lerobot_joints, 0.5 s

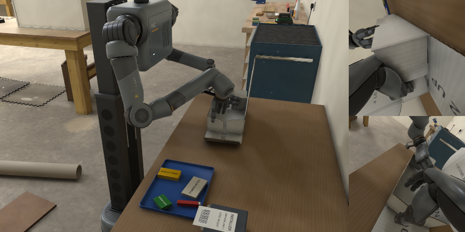R joints 12 17 -43 114 52 -85 -36, 358 52 89, -14 0 -99, -10 99 1, 69, tips 17 7 123, 28 92 125, 6 93 125, -17 93 121. L joints -38 33 2 119 102 -32 -153, 406 296 52, 91 7 -42, -8 100 0, 0, tips 17 -38 123, 24 -51 125, 6 -51 124, -13 -49 121. Torso joints 729. Base. Camera 660 -1161 741, -34 82 -47, 93 37 -2
{"right_j1.pos": 12.5, "right_j2.pos": 16.8, "right_j3.pos": -43.2, "right_j4.pos": 113.6, "right_j5.pos": 51.8, "right_j6.pos": -84.7, "right_j7.pos": -35.9, "right_grip.pos": 72, "right_thumb_x.pos": 16.9, "right_thumb_y.pos": 7.0, "right_thumb_z.pos": 123.4, "right_index_x.pos": 27.7, "right_index_y.pos": 91.8, "right_index_z.pos": 124.7, "right_middle_x.pos": 5.6, "right_middle_y.pos": 93.2, "right_middle_z.pos": 124.5, "right_ring_x.pos": -16.7, "right_ring_y.pos": 92.6, "right_ring_z.pos": 120.8, "left_j1.pos": -38.0, "left_j2.pos": 33.4, "left_j3.pos": 1.9, "left_j4.pos": 119.2, "left_j5.pos": 101.8, "left_j6.pos": -32.1, "left_j7.pos": -153.4, "left_grip.pos": 0, "left_thumb_x.pos": 16.8, "left_thumb_y.pos": -37.5, "left_thumb_z.pos": 123.2, "left_index_x.pos": 23.8, "left_index_y.pos": -51.0, "left_index_z.pos": 124.9, "left_middle_x.pos": 5.6, "left_middle_y.pos": -51.1, "left_middle_z.pos": 124.1, "left_ring_x.pos": -12.8, "left_ring_y.pos": -49.2, "left_ring_z.pos": 120.8, "t1.pos": 728.5, "forward.pos": 0.0, "left.pos": 0.0, "turn_left.pos": 0.0}

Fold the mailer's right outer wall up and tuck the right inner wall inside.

{"right_j1.pos": 0.9, "right_j2.pos": 27.4, "right_j3.pos": -45.7, "right_j4.pos": 132.6, "right_j5.pos": 34.6, "right_j6.pos": -70.7, "right_j7.pos": -48.1, "right_grip.pos": 44, "right_thumb_x.pos": 16.9, "right_thumb_y.pos": 18.1, "right_thumb_z.pos": 123.5, "right_index_x.pos": 26.3, "right_index_y.pos": 76.3, "right_index_z.pos": 124.7, "right_middle_x.pos": 5.6, "right_middle_y.pos": 77.3, "right_middle_z.pos": 124.5, "right_ring_x.pos": -15.3, "right_ring_y.pos": 77.1, "right_ring_z.pos": 120.8, "left_j1.pos": -37.4, "left_j2.pos": 31.9, "left_j3.pos": 2.3, "left_j4.pos": 117.7, "left_j5.pos": 103.5, "left_j6.pos": -33.4, "left_j7.pos": -156.6, "left_grip.pos": 0, "left_thumb_x.pos": 21.8, "left_thumb_y.pos": -68.8, "left_thumb_z.pos": 107.6, "left_index_x.pos": 21.8, "left_index_y.pos": -28.2, "left_index_z.pos": 113.0, "left_middle_x.pos": 5.6, "left_middle_y.pos": -48.1, "left_middle_z.pos": 122.1, "left_ring_x.pos": -11.8, "left_ring_y.pos": -41.2, "left_ring_z.pos": 115.9, "t1.pos": 728.1, "forward.pos": 0.0, "left.pos": 0.0, "turn_left.pos": 0.0}
